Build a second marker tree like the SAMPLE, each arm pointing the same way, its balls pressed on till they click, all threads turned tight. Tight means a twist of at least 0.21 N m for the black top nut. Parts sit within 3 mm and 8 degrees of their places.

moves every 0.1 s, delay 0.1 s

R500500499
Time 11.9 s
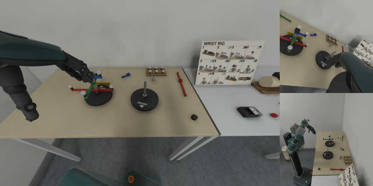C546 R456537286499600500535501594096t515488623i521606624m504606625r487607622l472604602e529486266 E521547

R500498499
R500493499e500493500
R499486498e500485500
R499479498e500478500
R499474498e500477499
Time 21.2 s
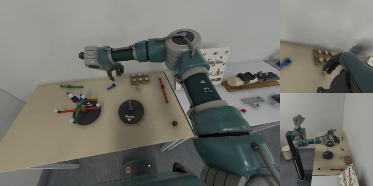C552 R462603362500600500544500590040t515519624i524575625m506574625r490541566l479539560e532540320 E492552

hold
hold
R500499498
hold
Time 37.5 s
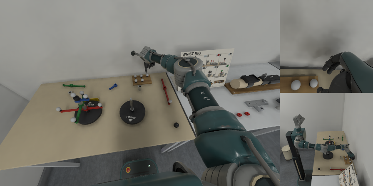C552 R516632417500600500540500591041t515519624i524574625m506574626r490540566l479539560e544562323 E492552

R499507498
R500515498
R500523497
R500524498501500500500
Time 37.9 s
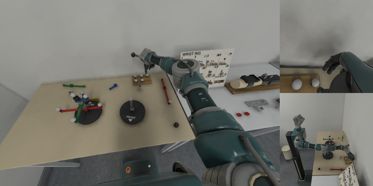C552 R517636417500600499540501591041t515519624i524574625m506574626r490540566l479539560e543564322 E492552

R500524498
R500520498
R499515497
R499510497
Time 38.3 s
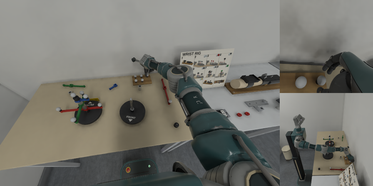C552 R517645417500600500540500591041t515519624i524574625m506574626r490540566l479539560e540570321 E492552

hold
R499501498
R499499498
hold
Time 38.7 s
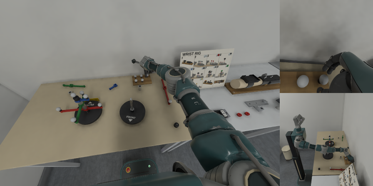C552 R517648417500600500540500591041t515519624i524574625m506574626r490540566l479539560e538572321 E492552

hold
hold
R500498497
R501498496
hold
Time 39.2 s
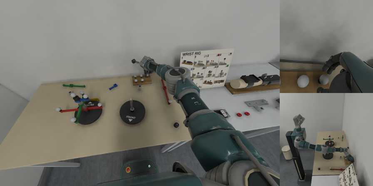C552 R517648417500600500540500591041t515519624i524574625m506574626r490540566l479539560e538572321 E492552

hold
hold
Rt500503500i500497500m500497500
Rt500505500i500495500m500494500
Rt500505500i500495500
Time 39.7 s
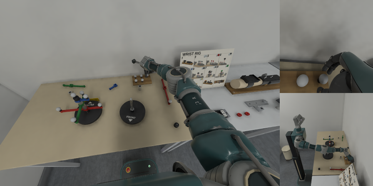C552 R517648417500600500540500591038t515520624i524573625m506573626r490540566l479539560e539572321 E492552

Rt500505500i500495500m500494500
Rt500504500i500495500m500494500
Rt500504500i500495500m500494500
Rt500504500i500495500m500494500
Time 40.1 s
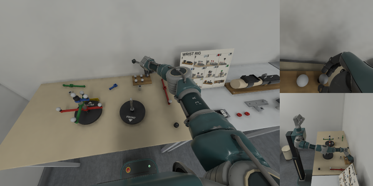C552 R517647417500600500540500591024t516526624i524566625m506565626r490540566l479539560e539572321 E492552

Rt499505500i500495500m500494500
Rt499500500i500495500m500499499
Rt500506498i499497499m500496498
Rt502517495i498493498m500492496r500500497l500500498
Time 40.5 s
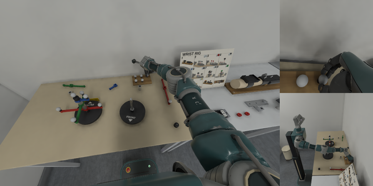C552 R517647417500600500540500591020t515527625i524562626m506561626r490540566l479539560e539572321 E492552

Rt503526491i498490496m500488495l501500497
Rt502521494i499491497m500490496r500500497
Ri499490497m499489496r500500497l501501497
Rr500500497
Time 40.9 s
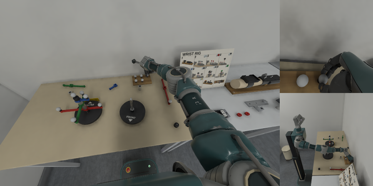C552 R517648417500600500540500591017t515529624i524562625m507561625r490540563l479539557e539572321 E492552

Rr500500497l500500498
Rr500500497l500500498
hold
R500493497r500501497l500501498
R501483495e510486502
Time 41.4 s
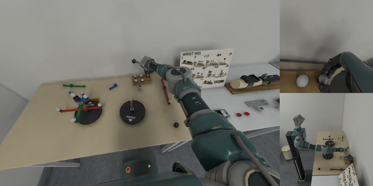C552 R517647417500600500540500591017t515529624i524562626m505560626r490540559l479540554e539572321 E492552

R506476488
R514478475i498490496m500490495r499501499l500501499
R523484463
R532485456t502523492i498489496m500489495r500501499l500501499
